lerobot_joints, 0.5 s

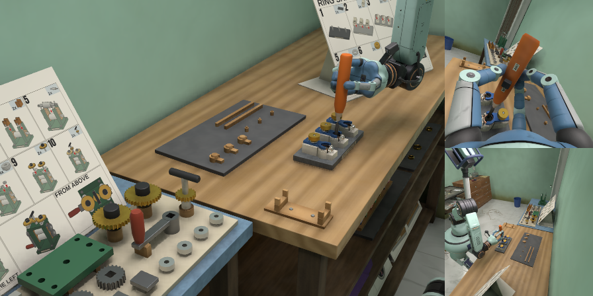R joints 29 40 126 82 104 -84, 374 43 166, 34 93 14, 94 -34 -2, 12, tips 0 -31 146, 6 3 143, -3 3 144. Torso joints 225. Base. Camera -14 1125 584, 48 -75 -46, -85 -53 -2
{"j1.pos": 29.3, "j2.pos": 39.6, "j3.pos": 126.3, "j4.pos": 82.3, "j5.pos": 103.8, "j6.pos": -83.9, "grip.pos": 8, "thumb_x.pos": 0.0, "thumb_y.pos": -30.5, "thumb_z.pos": 145.6, "index_x.pos": 5.8, "index_y.pos": 3.3, "index_z.pos": 143.1, "middle_x.pos": -3.4, "middle_y.pos": 3.2, "middle_z.pos": 144.5, "t1.pos": 225.5, "forward.pos": 0.0, "left.pos": 0.0, "turn_left.pos": 0.0}

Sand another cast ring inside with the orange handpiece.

{"j1.pos": 29.3, "j2.pos": 39.6, "j3.pos": 126.1, "j4.pos": 82.0, "j5.pos": 103.9, "j6.pos": -85.2, "grip.pos": 19, "thumb_x.pos": 0.0, "thumb_y.pos": 2.0, "thumb_z.pos": 129.2, "index_x.pos": -24.8, "index_y.pos": -14.9, "index_z.pos": 113.4, "middle_x.pos": 28.8, "middle_y.pos": -16.4, "middle_z.pos": 110.0, "t1.pos": 225.5, "forward.pos": 0.0, "left.pos": 0.1, "turn_left.pos": 0.0}
